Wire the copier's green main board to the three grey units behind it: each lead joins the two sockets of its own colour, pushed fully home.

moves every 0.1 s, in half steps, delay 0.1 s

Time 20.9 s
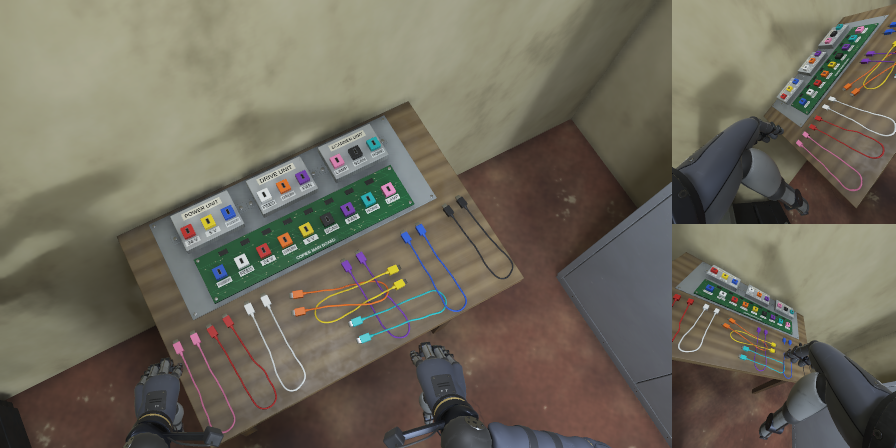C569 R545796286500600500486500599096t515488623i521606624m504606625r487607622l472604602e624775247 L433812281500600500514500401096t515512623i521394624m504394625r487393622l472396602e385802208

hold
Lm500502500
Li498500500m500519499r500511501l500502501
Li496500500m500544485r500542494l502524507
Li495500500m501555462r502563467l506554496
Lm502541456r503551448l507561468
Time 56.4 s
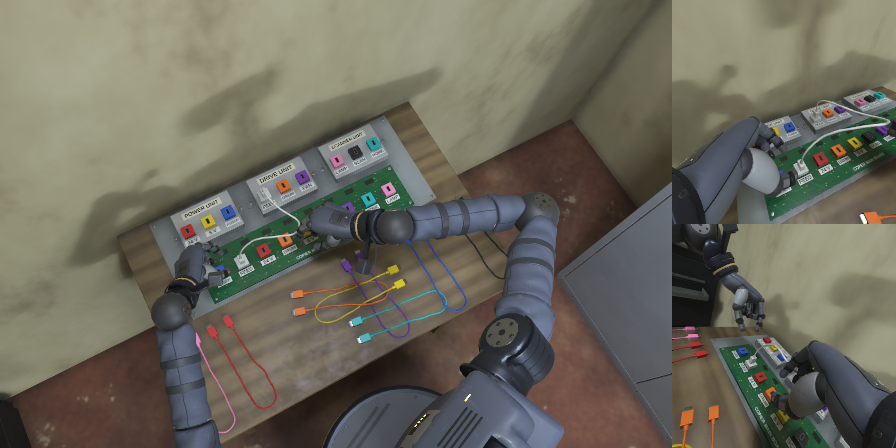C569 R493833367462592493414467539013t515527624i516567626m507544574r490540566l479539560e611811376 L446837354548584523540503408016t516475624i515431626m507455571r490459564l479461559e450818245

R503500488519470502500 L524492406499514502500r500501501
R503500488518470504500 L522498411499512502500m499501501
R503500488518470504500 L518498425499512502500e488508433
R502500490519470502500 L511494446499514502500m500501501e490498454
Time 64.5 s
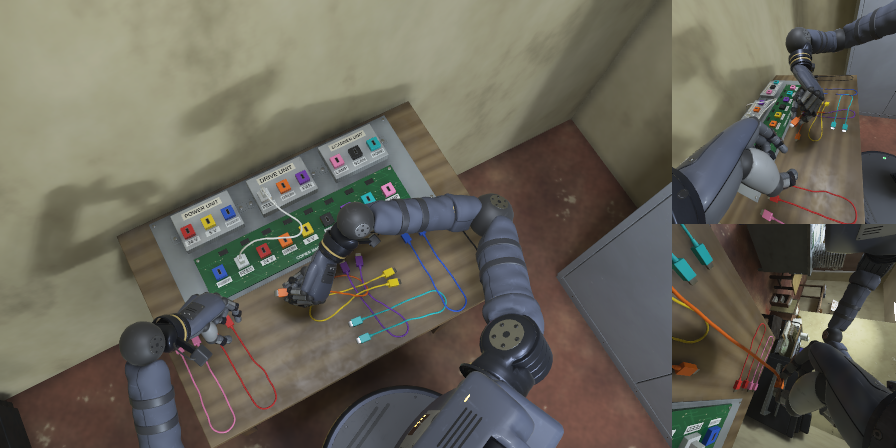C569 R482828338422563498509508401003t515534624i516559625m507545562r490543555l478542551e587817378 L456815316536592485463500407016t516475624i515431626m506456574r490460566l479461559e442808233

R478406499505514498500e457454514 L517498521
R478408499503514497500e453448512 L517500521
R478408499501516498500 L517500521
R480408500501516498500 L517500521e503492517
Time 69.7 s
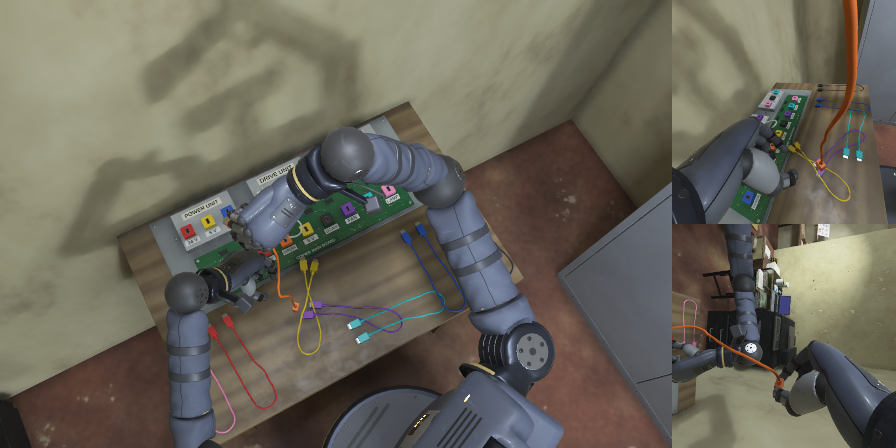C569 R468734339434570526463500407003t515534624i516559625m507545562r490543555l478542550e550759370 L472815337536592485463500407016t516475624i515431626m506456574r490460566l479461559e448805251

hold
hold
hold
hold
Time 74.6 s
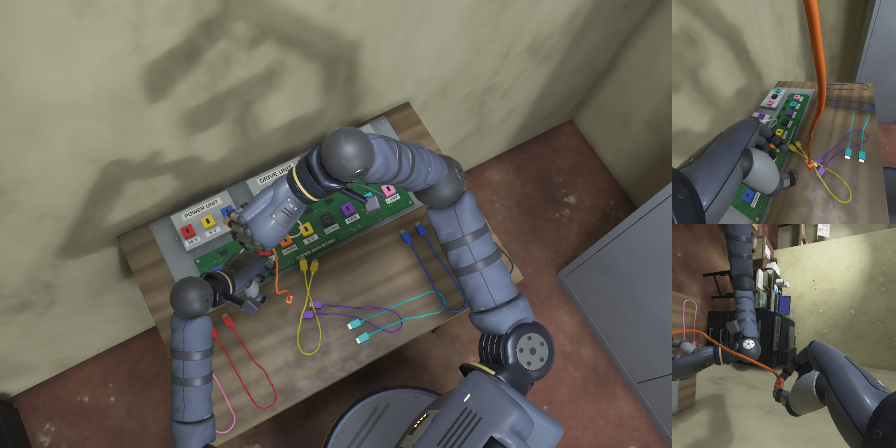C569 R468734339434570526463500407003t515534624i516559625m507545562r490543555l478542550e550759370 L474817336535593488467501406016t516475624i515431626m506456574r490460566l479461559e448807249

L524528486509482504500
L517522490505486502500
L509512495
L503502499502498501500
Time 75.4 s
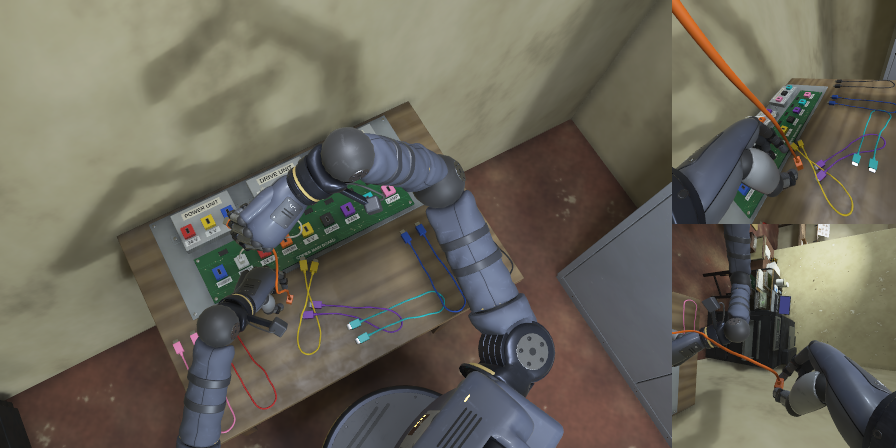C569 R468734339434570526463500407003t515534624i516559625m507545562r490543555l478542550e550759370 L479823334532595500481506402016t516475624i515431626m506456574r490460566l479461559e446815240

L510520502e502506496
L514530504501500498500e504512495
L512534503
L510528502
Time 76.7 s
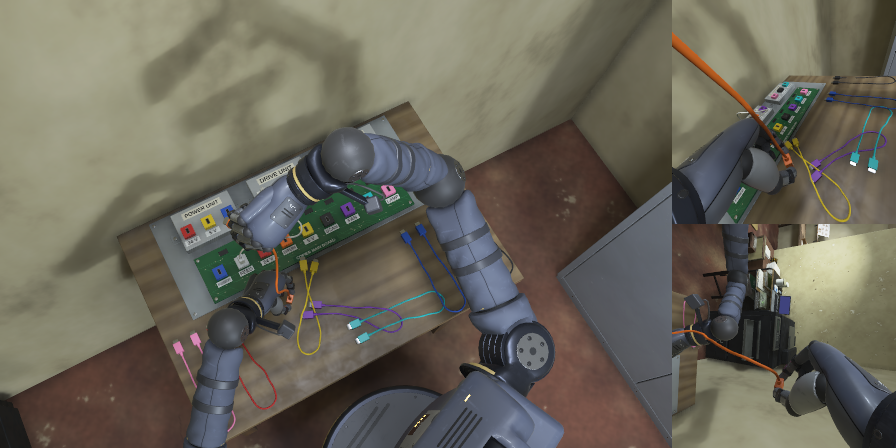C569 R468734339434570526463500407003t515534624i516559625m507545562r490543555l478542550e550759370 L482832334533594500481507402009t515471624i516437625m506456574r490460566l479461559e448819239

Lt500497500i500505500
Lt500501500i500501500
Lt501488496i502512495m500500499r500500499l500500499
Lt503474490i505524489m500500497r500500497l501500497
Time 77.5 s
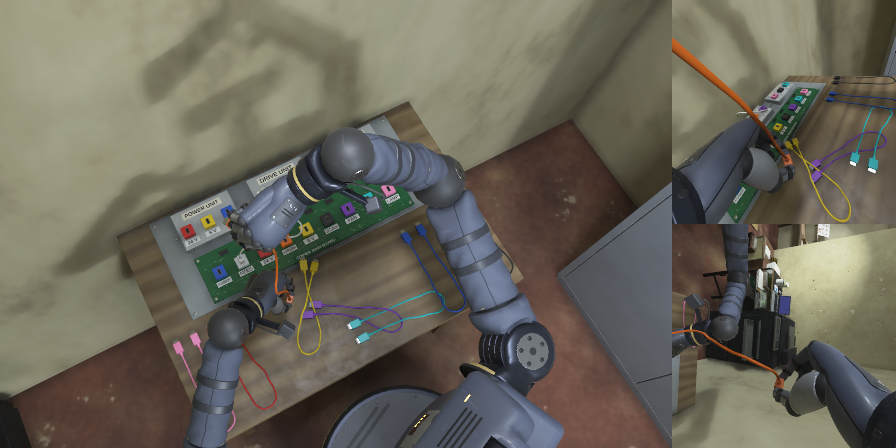C569 R468734339434570526463500407003t515534624i516559625m507545562r490543555l478542550e550759370 L482832334533594500481507402003t515467623i517442625m506456571r490460562l479461556e448819239

Lm500500497r500500497l500500498
Lt506467485m500500497r500500497l500500498
R500500500
R502506505497504501500 L499500502m500500497r499499498l500499498
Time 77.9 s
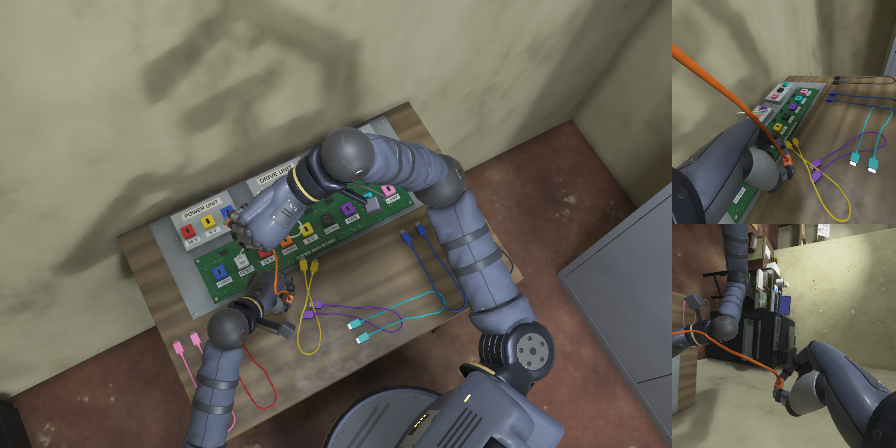C569 R468734339434570526463500407003t515534624i516559625m507545562r490543555l478542550e550759370 L482832334533594500481507402003t514467623i517442625m506456567r491460559l479461554e448819239

R502512510493506506500 L498502504499500497500
R503520519488510512500 L498502505497498497500m500500497r500499498
R505526528484514517500 L496502509495496496500
R507534534480516520500 L495500511494494495500t507467484m500499498r500499499l500499499
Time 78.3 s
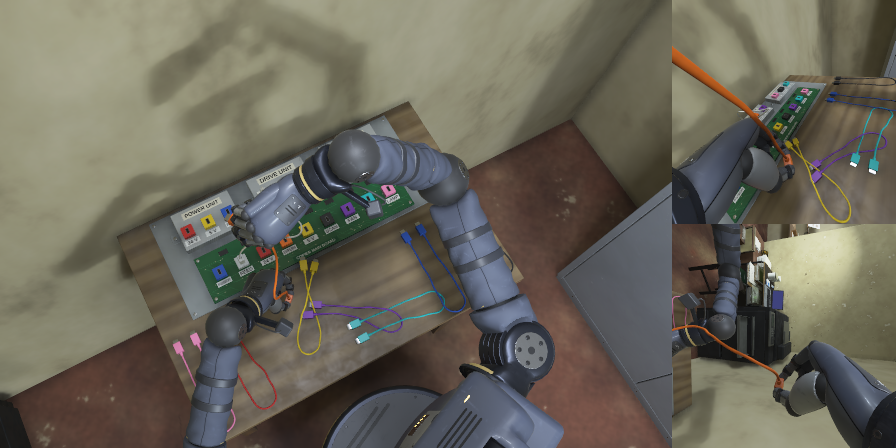C569 R468737342431568526457491410003t515534624i516559625m507545562r490543555l478542550e553764373 L482832335535594499482506402003t514467624i517442625m506456564r490459557l479460552e448819239

R509538535478518521500 L495500511494494495500
R506538536476518520500 L495502511496494494500
R506538536474518519500 L495502511496494494500r500498499
R506538536472518518500e554558517 L493502510494494495500
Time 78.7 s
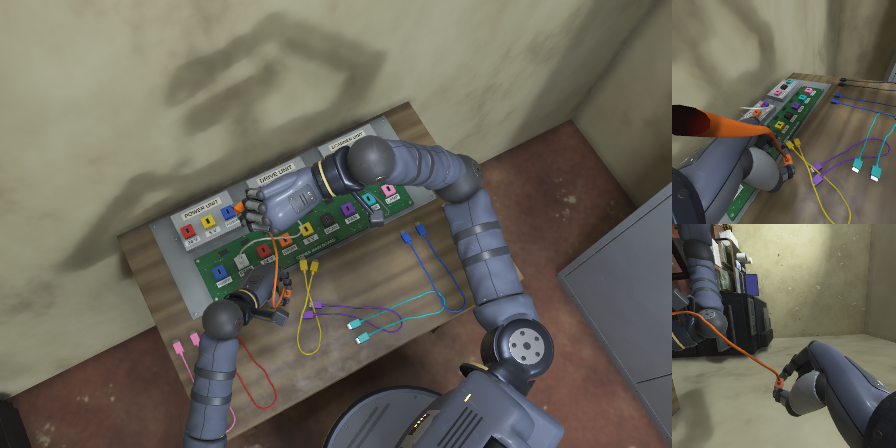C569 R469745350425561524449469420003t515534624i516559625m507545562r490543555l478542550e563778380 L481832338539592497487503401003t515467623i517441625m506455562r490458556l478459551e449818242

R506538536470516517500e556554512 L493502510494494495500
R506538536471516516500 L495502511495494496500
R505538537471516516500 L495502511495492496500
R503536537469514515500 L493500510495492496500
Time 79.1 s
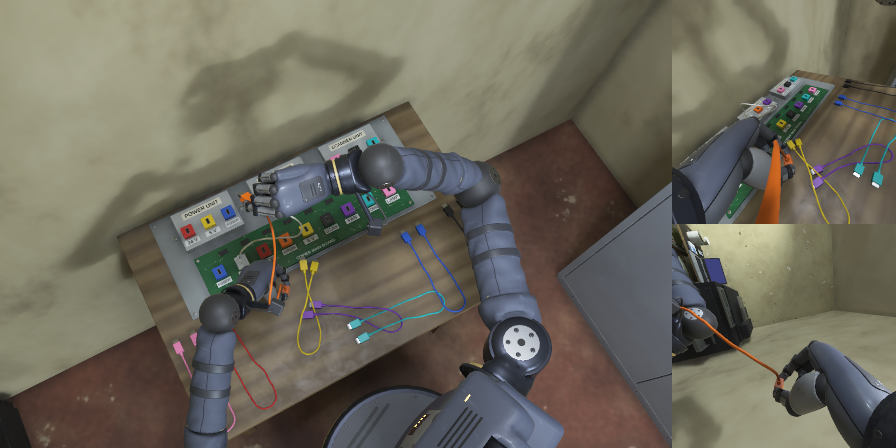C569 R471753358420556521445445437003t515534624i516559625m507545562r490543555l478542550e575791383 L480833340543590495491498400003t515467623i517441625m506455562r490457556l478459551e449818244

R504538535468512512500 L493502510495492496500
R506538536467512510500 L495502511495492496500
R505538537467514510500 L495502511495492496500
R503538537467514510500 L495500511495492496500
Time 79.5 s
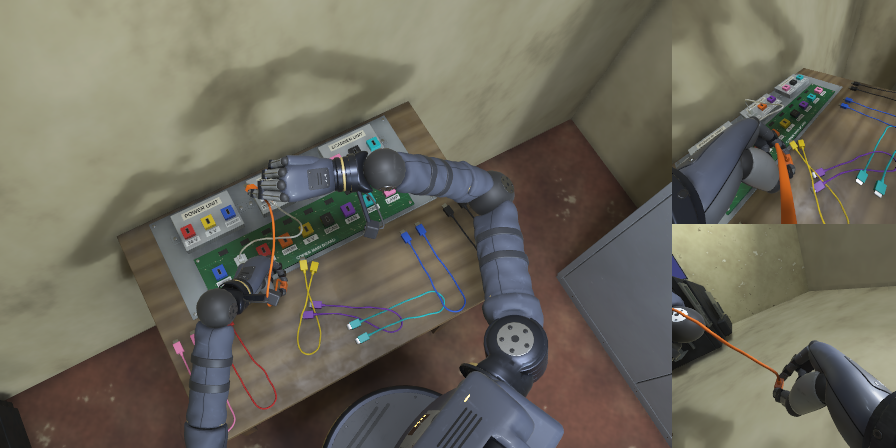C569 R471762366417554516445427459003t515534624i516559625m507545562r490543555l478542550e584801383 L478833343546588494498495400003t515467623i517441625m506455562r490457556l478459551e450817246

R503536537466512507500 L493500510497490497500
R503536537465512504500 L493502510497490497500
R505536537466512502500 L493502510497492497500
R505538537466510502500 L495502511497492497500
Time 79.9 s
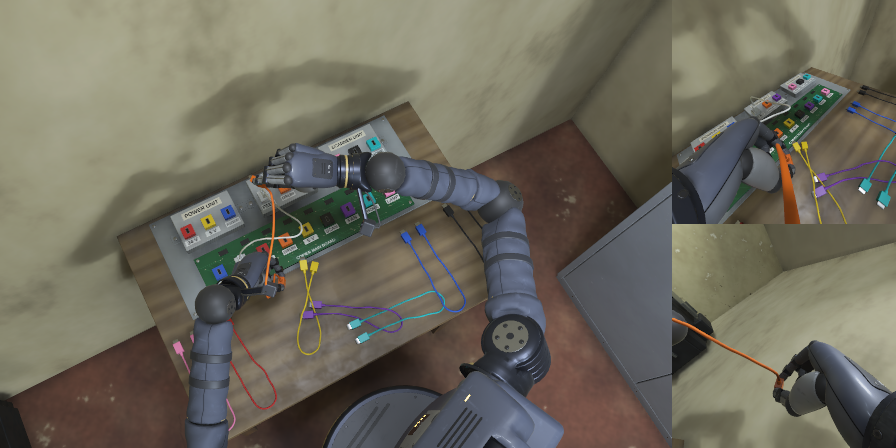C569 R472770374416553510446417485003t515534624i516559625m507545562r490543555l478542550e591808381 L477833345549587495504492400003t515467623i517441625m506455562r490457556l478459551e451817248

R503538537465510500500 L495502511499490497500
R503536537464512497500 L493502510499490497500
R503536537465512495500 L494502508499490497500
R503536537466512493500 L494500508499490497500
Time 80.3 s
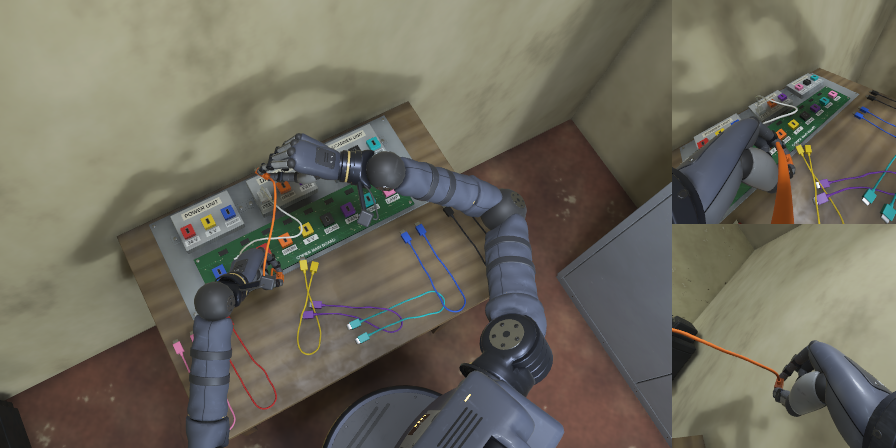C569 R473778382417555502445417512003t515534624i516559625m507545562r490543555l478542550e594814379 L476834348552586498511490401003t515467623i517441625m506455562r490457556l478459551e451816249

R503534537467512492500 L496502509498490499500t507467484l500499500
R503536537467514492500 L495502511500490500500
R503536537467514490500 L495502511501490498500
R503534537468512488500 L494502508501490498500
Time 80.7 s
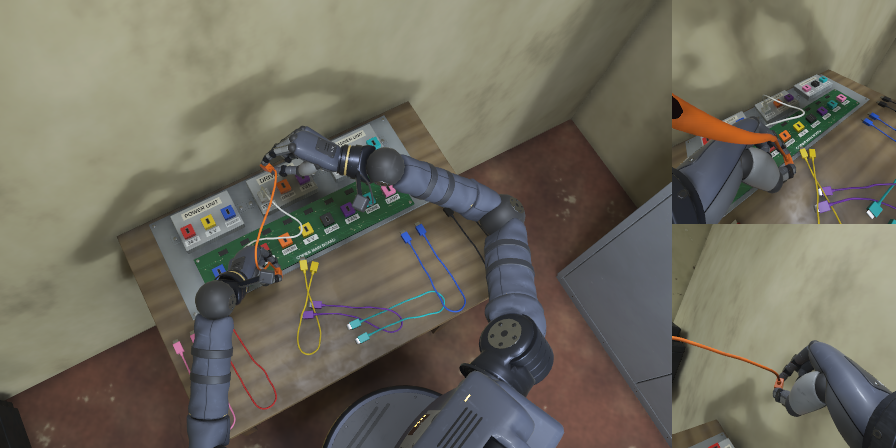C569 R474787390420560494443427539003t515534624i516559625m507545562r490543555l478542550e594818377 L475834350553585501519490402003t517467624i517441625m506455562r490457556l478458551e452816249

R503534537469514486500 L494500508501490498500
R503536537470514484500 L496500509503490499500
R503534537472516485500 L496502509503490499500
R503534537472516483500 L496502509502490501500
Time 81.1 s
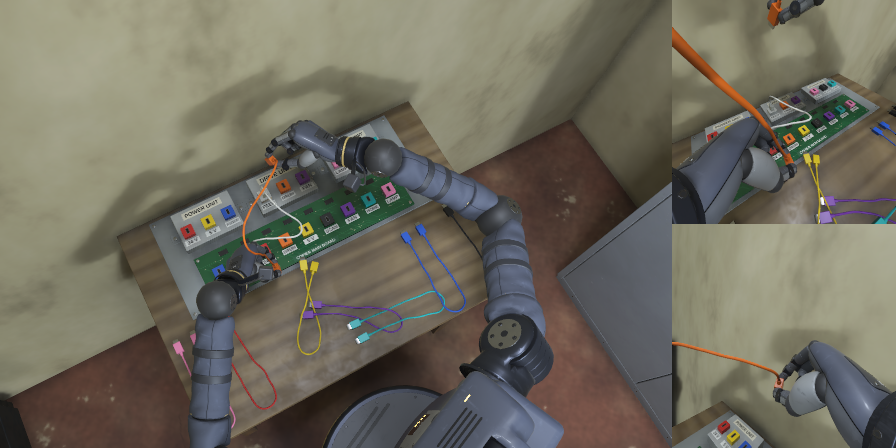C569 R475795398426566487441446560003t515534624i516559625m507545562r490543555l478542550e593819377 L474834352553584506526491404003t518467624i517441625m506455562r490457556l478458551e452817249

R503534537473516481500 L496502509502490501500
R502536536474518480500 L496500509504490500500
R502540534474518480500 L494502508504490500500
R501550527477518479500 L494502508504490500500
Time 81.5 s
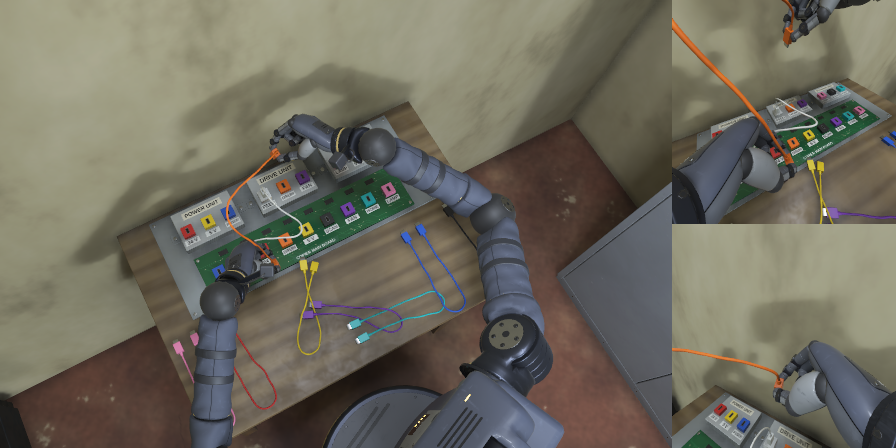C569 R476804406434573482444469577003t515534624i516559625m507545562r490543555l478542550e589818378 L472835355553584512534493406003t518467624i517441625m506455562r490457556l478458551e452818249

R501562522479518478500 L496502509504490500500
R500576515481518478500 L496502509504492502500
R500584511482516481500 L493502510504492502500
R499592506487512485500 L496500509504490500500t503467484
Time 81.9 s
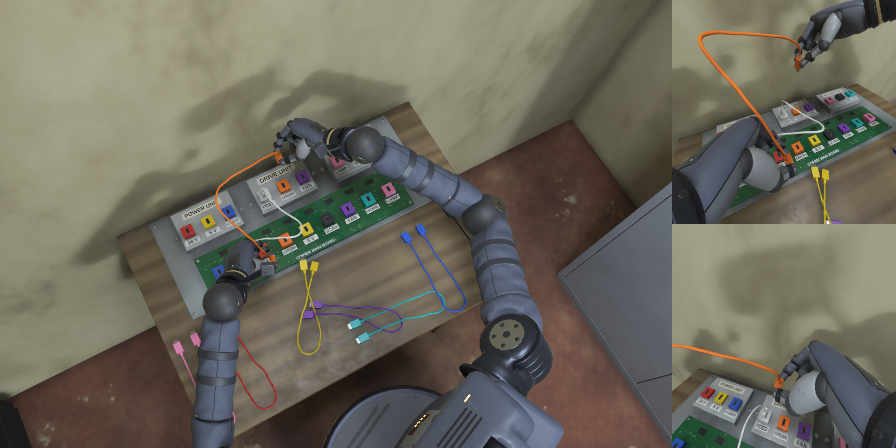C569 R476819410443579478452490587003t515534624i516559625m507545562r490543555l478542550e585818377 L471835357551584518540496408003t518467624i517441625m506455562r490457556l478458551e452819249

R501592507492508492500 L496500509504490500500
R501590507497504497500 L496500509504492500500
R502584505e512524488 L496502509504494500500t502466484i506533482
R501572503e511518490 L496502509504496502500
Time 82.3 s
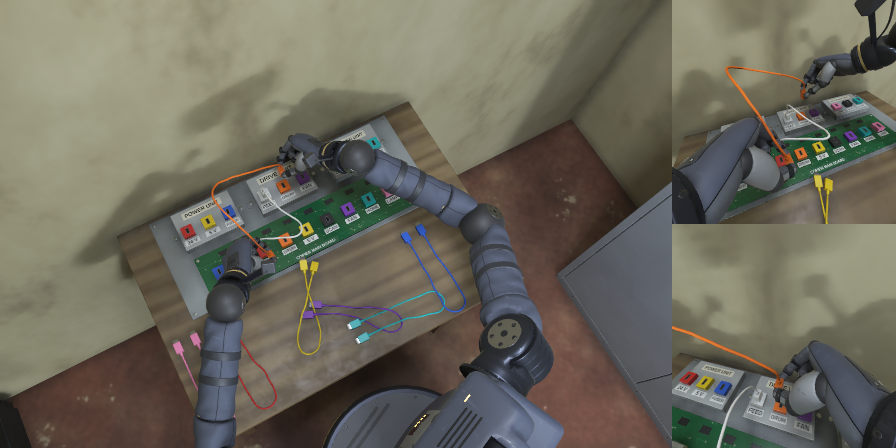C569 R476839412447581476456498590003t515534624i516559625m507545562r490543555l478542550e585825375 L470835360550583525546499411003t518467624i517441625m506455562r490457556l478458551e453820249

R501554503 L496502509502496501500
R500536500
R500518500 L499500502
R500506500
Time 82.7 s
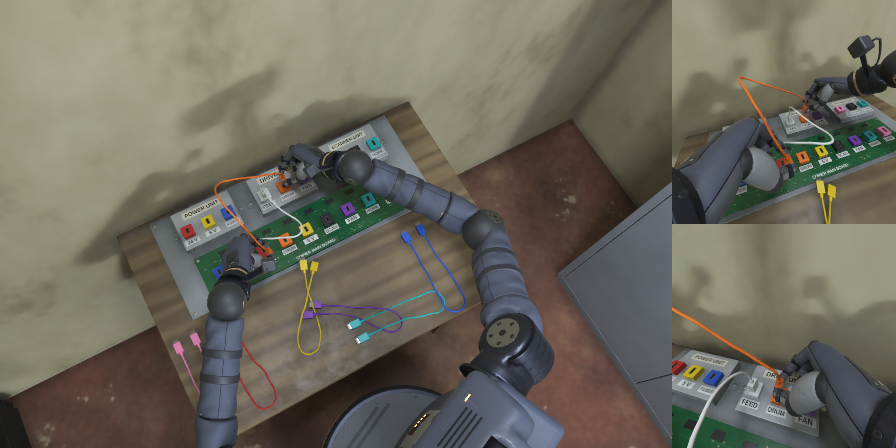C569 R477850412447581476456498590003t515534624i516559625m507545562r490543555l478542550e587828372 L469836361549583527548500412003t517467624i516441625m506455562r490457556l478458551e454820250

hold
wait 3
R500496500
hold
hold
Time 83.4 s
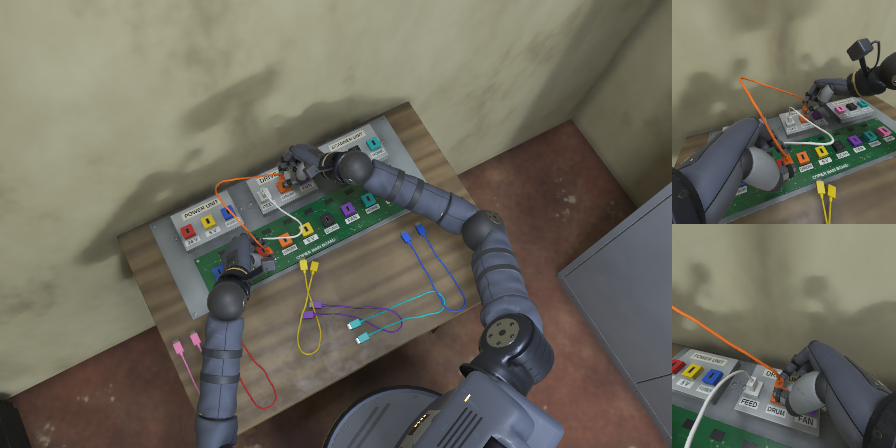C569 R477850412447581476456498590003t515534624i516559625m507545562r490543555l478542550e587828372 L469836361549583527548500412003t517467624i516441625m506455562r490457556l478458551e454820250

hold
R500508500498500499500
R497516501497500497500
R498516499
R500512500499502497500
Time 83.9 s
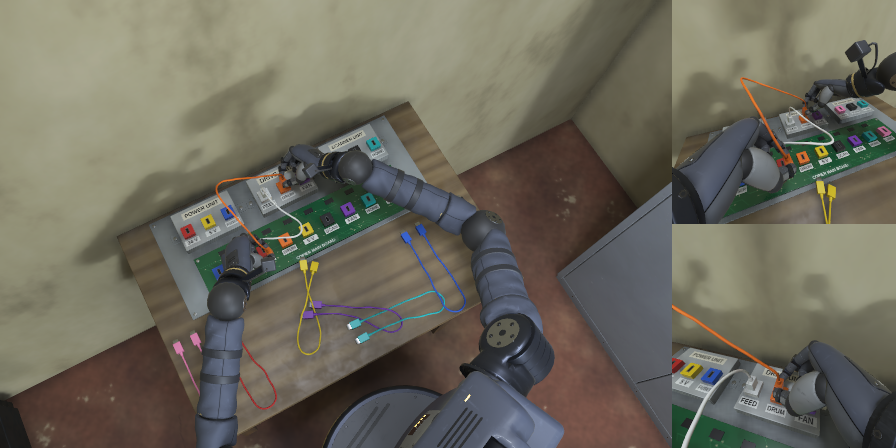C569 R476852413448582475456499590003t515534624i516559625m507545562r490543555l478542550e586829372 L469836361549583527548500412003t517467624i516441625m506455562r490457556l478458551e454820250

R501512498 L500500500
R501510498
R501512498
R501512498
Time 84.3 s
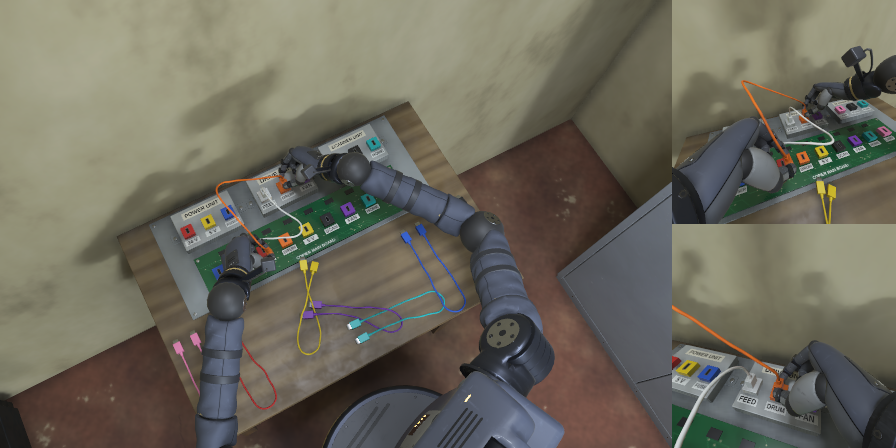C569 R477854413448582475457500590003t515534624i516559625m507545562r490543555l478542550e586829372 L469836361549583527548500412003t517467624i516441625m506455562r490457556l478458551e454820250

hold
hold
hold
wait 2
R501516498498498499500
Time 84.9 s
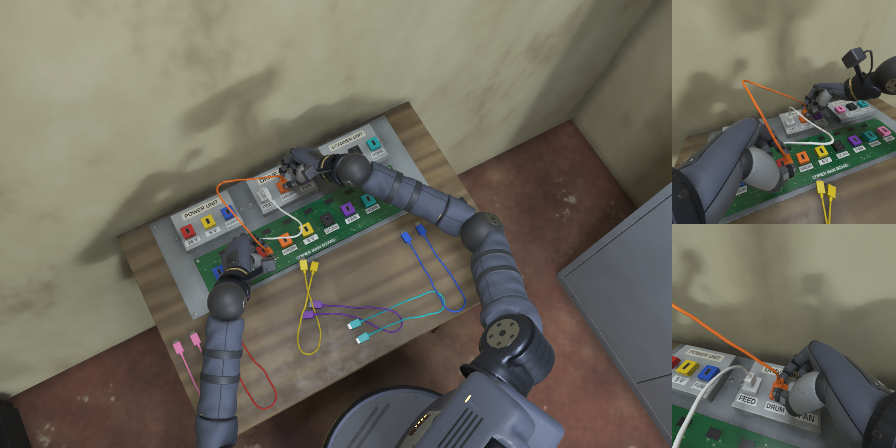C569 R477854413448582476457499590003t516534624i516559625m507545562r490543555l478542550e586829372 L469836361549583527548500412003t517467624i516441625m506455562r490457556l478458551e454820250

R501520498499496497500
R502524496497496497500
R502528496
R502534496
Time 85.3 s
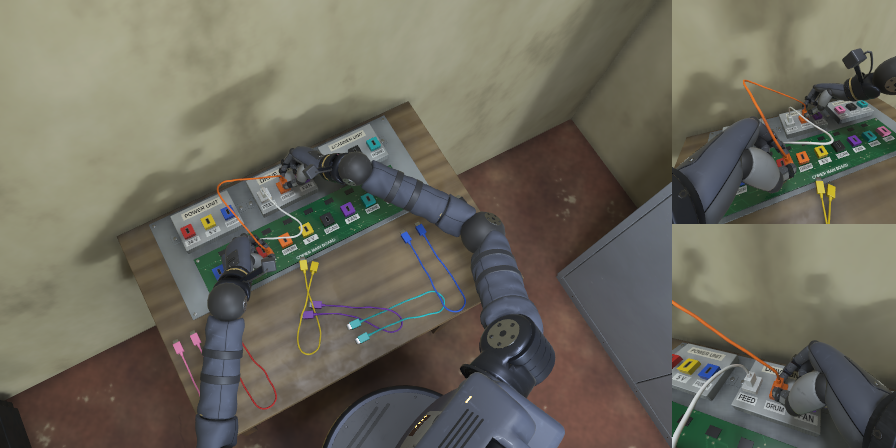C569 R477855413448581474455500589003t516534624i516559625m507545562r490543555l478542550e586829372 L469836361549583527548500412003t517467624i516441625m506455562r490457556l478458551e454820250

R500534496
R500534496498498495500
hold
L496502505500500500500
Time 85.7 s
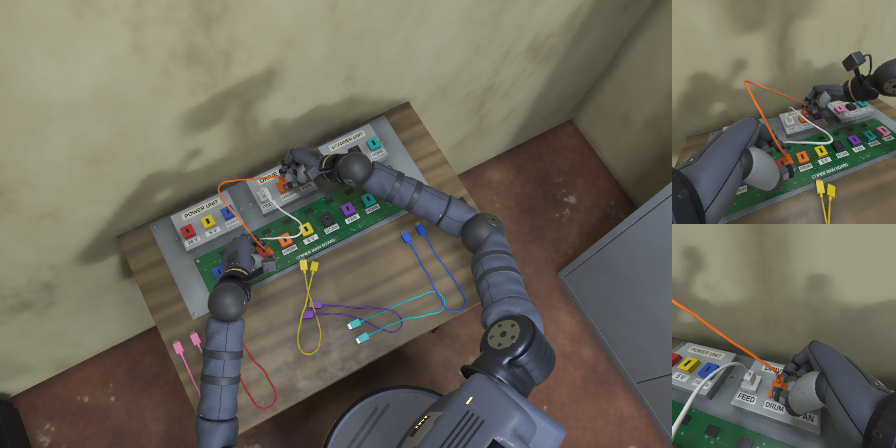C569 R477856413448581474455499589003t517534623i516559625m507545562r490543555l478542550e586830372 L470836361549583527548500412003t517467624i516441625m506455562r490457556l478458551e454820250

hold
L499500502
hold
hold
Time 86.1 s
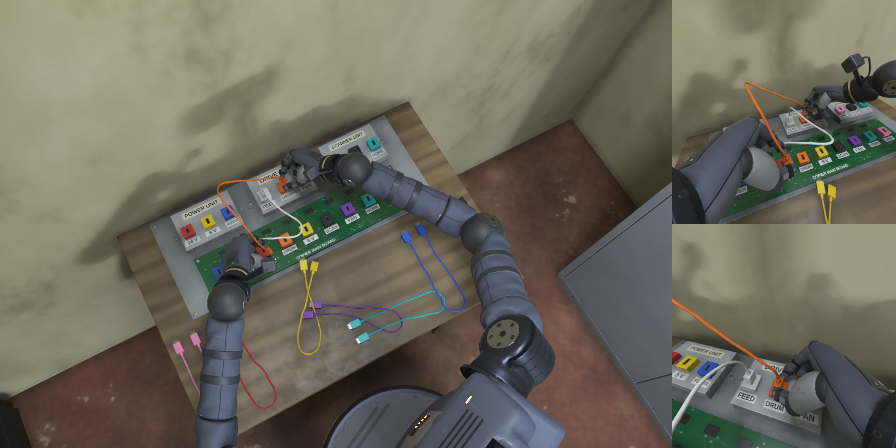C569 R477856413448582474454500589003t517534623i516559625m507545562r490543555l478542550e586830371 L469836361549583527548500412003t517467624i516441625m506455562r490457556l478458551e454820250

hold
R501514498t502525490i505475489
R499506497t500509497i501491497 L499502502499500502500
R499504497t500499500i500501500
R501504498t501498500i500502500 L499500502498502504500
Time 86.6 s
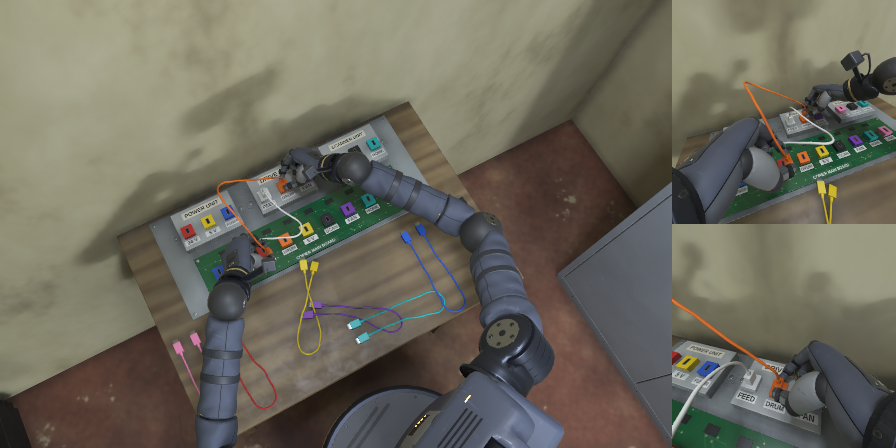C569 R477856413449582473454501589004t516533624i516560625m507545562r490543555l478542550e586830372 L469836361548583527548500412003t517467624i516441625m506455562r490457556l478458551e454820250

R504500502t501497500i500503500 L499498502498502505500
R507492503t500496500i500503500 L501498503499500506500
R514476508 L504500506500500504500
R519462511t499497500m500499503r500498502l500499502 L507502510498502504500
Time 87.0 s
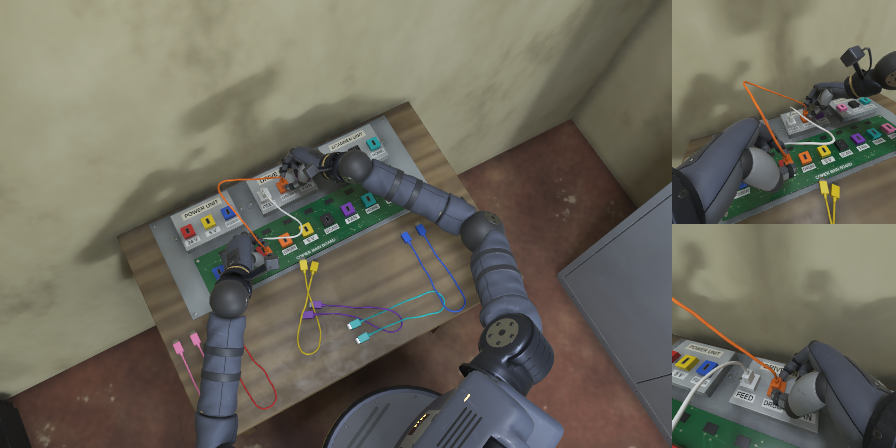C569 R478855413450582473454501589010t517530624i516564625m507545562r490543555l478542550e586829372 L469836362545585526547501412003t517467624i516441625m506455562r490457556l478458551e454819250

R523446512i500501500m500498507r500499504l500499503 L507502514498502505500e502486514
R524432511i500501500m500499508r500498507l501498506 L510504517499500506500
R516418507t499499500m499500507r500500505l501499503 L511504520499500506500
R509406504i500501500m499500505r500500502 L509504519498502505500
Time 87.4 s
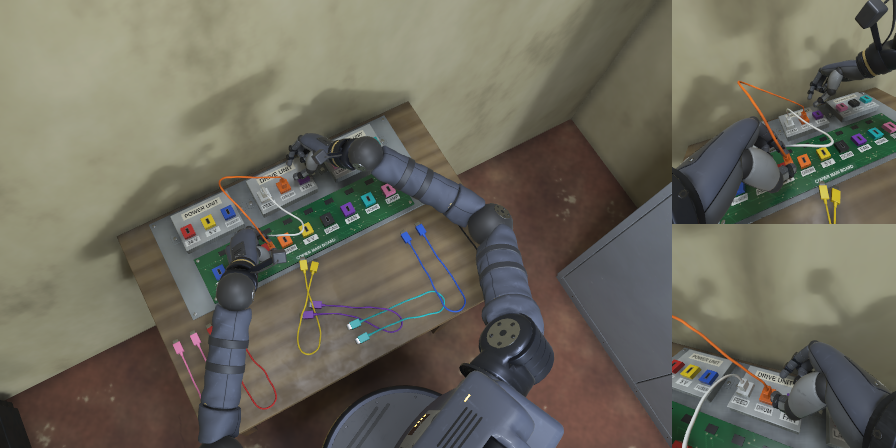C569 R483842416450582473455501589012t516528624i516566625m507543569r490541561l478540555e590824374 L471837365542587524547502412003t517467624i516441625m506455562r490457556l478458551e455817254

R504402500500498500500m500500502r500500502l500500502 L509502519498502505500
R503406493t499499501m500500502 L509504519499500506500
R511422474i499500500r500500502e505468513 L511504520499500506500
R524442456503498499500r500500502l500500502 L509504519498500505500
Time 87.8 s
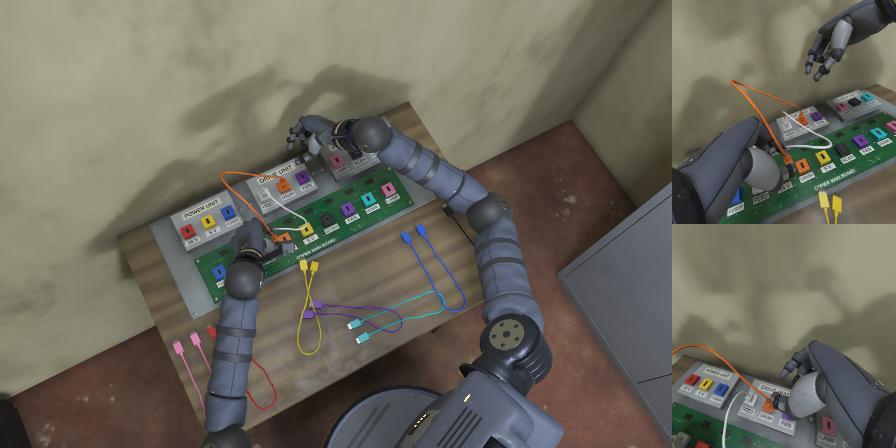C569 R484821415450582473454501589013t515527624i516567625m506543573r490541563l478540557e588817378 L473838370538590523546503411003t517467624i516441625m506455562r490457556l478458551e457816258

R537466436 L512502518498502505500
R546488422r500499501 L512504518500502504500
R552510422r500499501 L509514519500500504500e508486517
R556528433l501499501 L507524518499500506500e504480515
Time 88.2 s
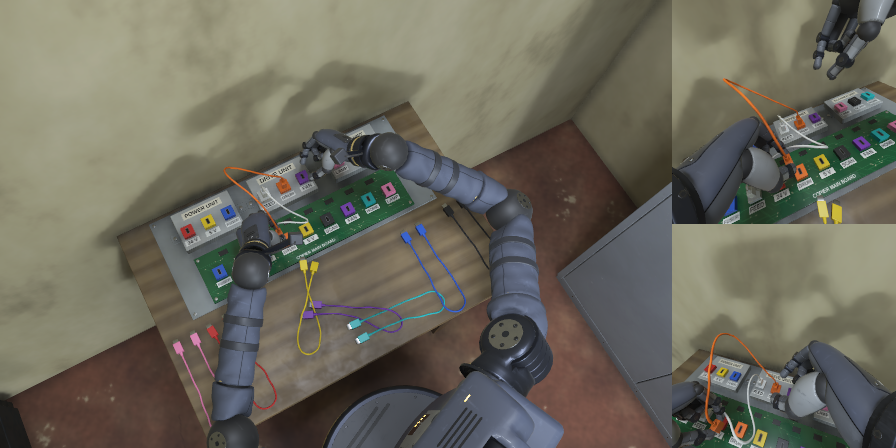C569 R493815400450583474453500589014t515526625i515567625m506543574r490541565l478540559e597814378 L475839374535591521545503411003t517467624i516441625m506455562r490457556l478458551e460814263

R559546445 L508538517e502482514
R563558458500498500500 L509552515499502502500e502484510
R559558465 L504552511499500502500e503490508
R551552468 L502546505e504496506
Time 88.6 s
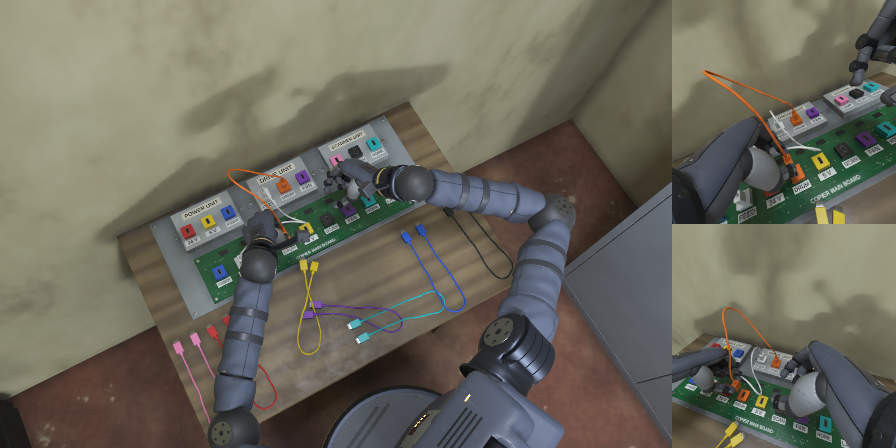C569 R506826389450583474453499588014t515526625i515567625m506543574r490540566l479539560e617809374 L476849378533592520544504410003t517467624i516441625m506455562r490457556l478458551e461810266

R536538474498498499500 L502532501e501498503
R521524483 L498516499e499496502
R510512493500498500500 L498508499e498496499
R503504499
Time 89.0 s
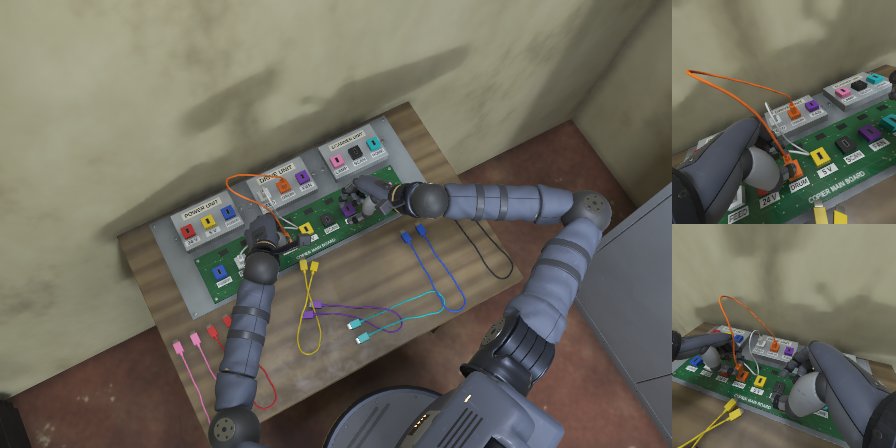C569 R513833384451583473452500588014t515526625i515567625m506543574r490540566l479539560e630796371 L476855378533592520544504410003t517467624i516441625m506455562r490457556l478458551e461809266

L502500501
hold
hold
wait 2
L500508500500502500500
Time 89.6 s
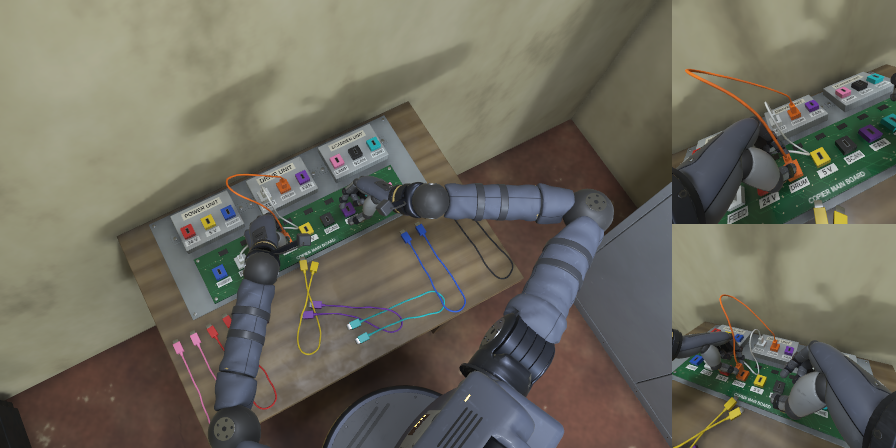C569 R513833384451583473452500588014t515526625i515567625m506543574r490540566l479539560e630794371 L476855378533592520544504410003t517467624i516441625m506455562r490457556l478458551e461809266

L499514502e501498503
L499516502e500494504
L499514502e501494503
L500512500
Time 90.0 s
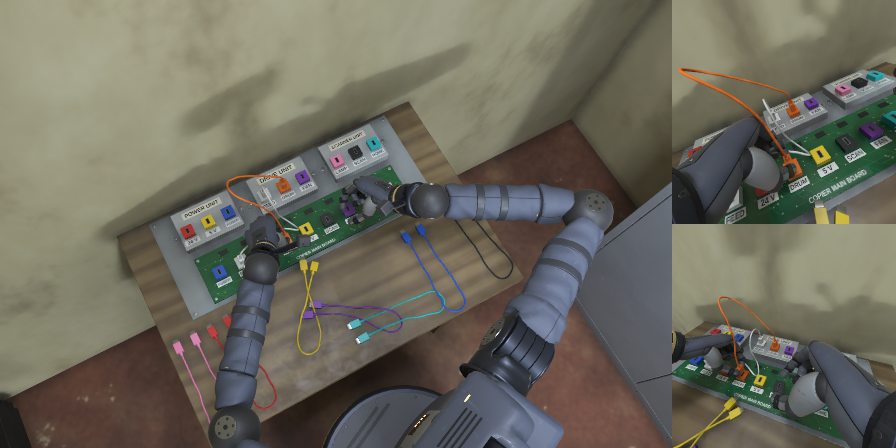C569 R513833384451583473452500588014t515526625i515567625m506543574r490540566l479539560e630795371 L476857379533592520544504410003t517467624i516441625m506455562r490457556l478458551e461808267

L501510498499502502500
L501512498
L501512498500500500500
hold
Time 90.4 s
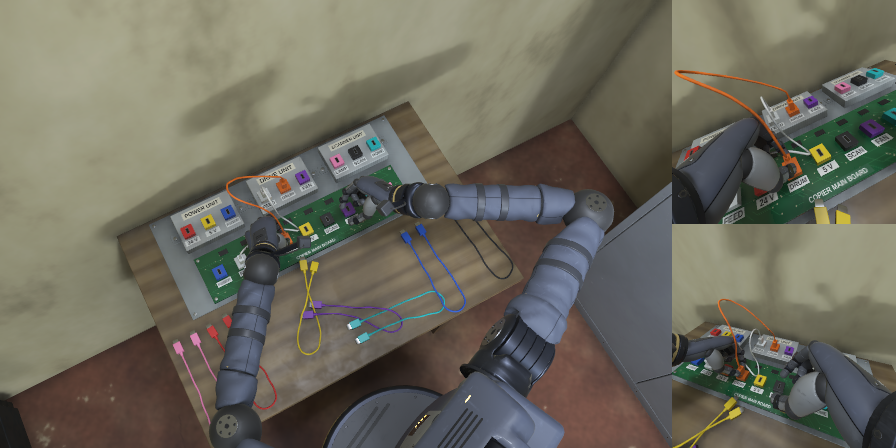C569 R513833384451583473452499588014t515526625i515567625m506543574r490540566l479539560e630795371 L476858379532593520543504410003t517466624i516441625m506455562r490457556l478458551e462808267

hold
hold
hold
hold
L499516497498500499500
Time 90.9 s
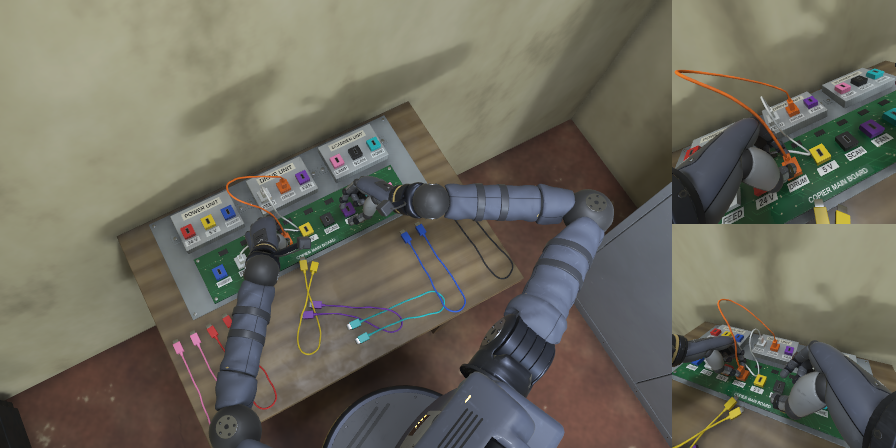C569 R513833384451583473452500588014t515526625i515567625m506543574r490540566l479539560e630795371 L476858379532592520543505410003t517466624i516441625m506455562r490457556l478458551e461808267

L500520496
L500522496496500498500
L500524496
L502528496
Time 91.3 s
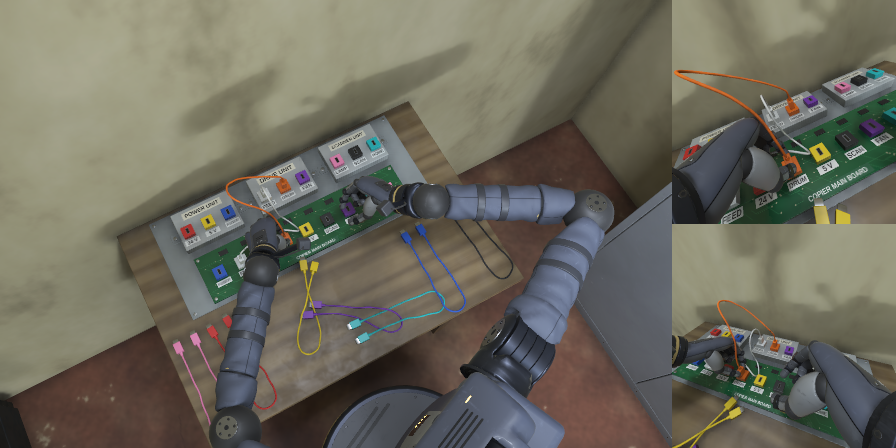C569 R513833384451583473452499588014t515526625i515567625m506543574r490540566l479539560e630795371 L476859378533592520543505410003t518466624i516441625m506455562r490457556l478458551e462809267

L500530496
L501528498
hold
hold
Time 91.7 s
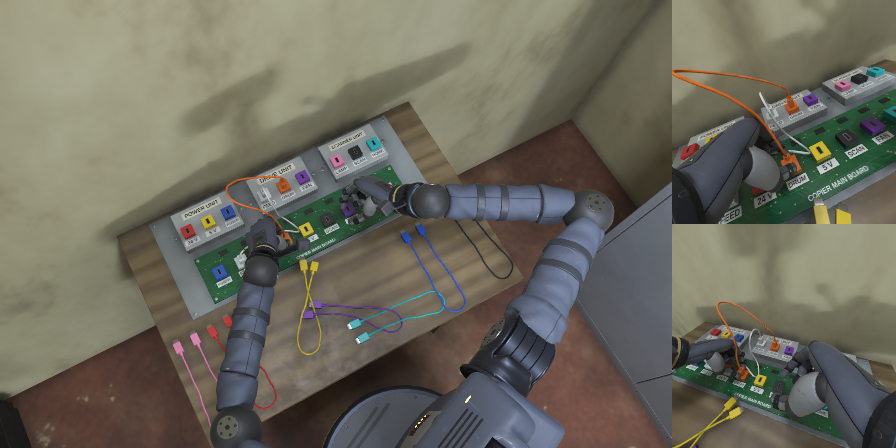C569 R513833384451583473452499588014t515526625i515567625m506543574r490540566l479539560e630795371 L476860378533592520543505410003t518466623i516441625m506455562r490457556l478458551e462810267

hold
hold
R502502490501496498500 L501514498t501470487i506530485m500500501r499501501l500501500
R505502474502492496500 L501506498t499484494i503516493m500502504r500503503l501502503
R509500449503486497500 L501506498t498501500i500499500m500500506r500503505l501502506
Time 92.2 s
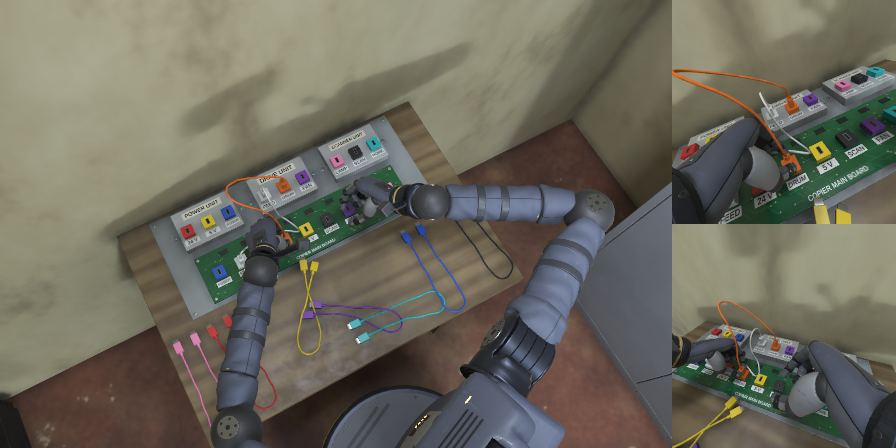C569 R514833383451583473451499587014t515526625i515567625m506543574r490540566l479539560e630794371 L476860378533592520543504410003t518466624i516441625m506455563r490457556l478458551e462810267

R509500430506480496500 L501506498t498507501i499493501m500501506r500502509l501502507
R506500424507476494500 L497500497t498507501i499492501m500500504
R497502433509474495500 L493494497t498507500i499493500
R484502451511474496500 L485478493500504500500t499502500i499495500m500500502l500500501
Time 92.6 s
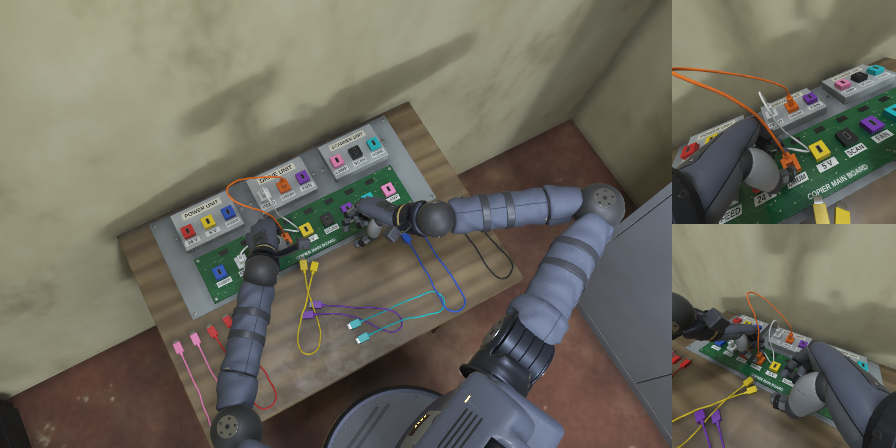C569 R516833369458586470439498579014t515526625i515567625m506543574r490540566l479539560e632786370 L476860378533592519543503410011t516471624i515435626m506456569r490460564l479461558e462810267

R472504465511474496500 L479464488502510501500m500500502l500500501
R463504475512472497500 L473446486501518503500i500501500m500500502
R460504478515472496500 L471434483502524505500m500500502
R460504478515474496500 L477424479504530506500m500500502e476464480
